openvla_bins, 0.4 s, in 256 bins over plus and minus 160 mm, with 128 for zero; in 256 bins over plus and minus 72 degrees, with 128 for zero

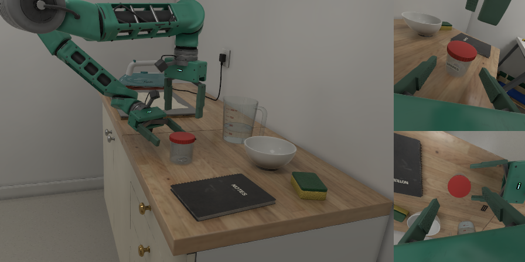R -38 -60 956, -6 94 32, -81 -24 53, 98. L -80 20 1021, 68 52 -52, -68 18 -71, 98. Base. Camera 408, 7 -94 -32

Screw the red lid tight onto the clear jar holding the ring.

129 112 123 128 128 128 241 121 120 133 128 128 128 241 128 128 128
